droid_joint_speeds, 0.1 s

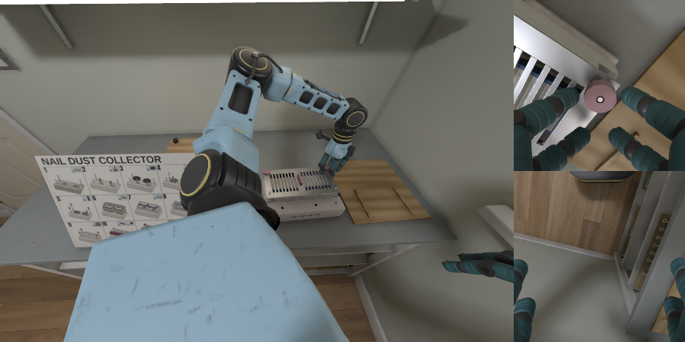R joints 108 22 -87 99 108 -97 -12, 411 -22 275, 0 0 -100, 0 100 0, 112, tips 19 -66 131, 19 66 131, -19 66 131, -19 -66 131. L joints -53 113 35 95 107 -66 -141, 471 398 100, 3 -8 -100, 93 37 0, 32, tips 20 25 130, 19 -24 131, -19 -15 129, -19 16 129. Torso joints 700. Base. Head 72 49. Camera 78 76 577, 20 63 -75, 95 -30 0

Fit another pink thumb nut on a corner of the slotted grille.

[0.00, 0.00, 0.00, 0.00, 0.00, 0.00, 0.00, 0.00, 0.000, 0.000, 0.000, 0.000, 0.000, 0.000, 0.000, 0.000, 0.000, 0.000, 0.000, 0.000, 0.08, -0.02, 0.01, 0.02, 0.00, -0.08, 0.00, 0.72, 0.000, 0.000, 0.000, 0.000, 0.000, 0.000, 0.000, 0.000, 0.000, 0.000, 0.000, 0.000, 0.000, 0.000, 0.000, 0.00, 0.00, 0.00]
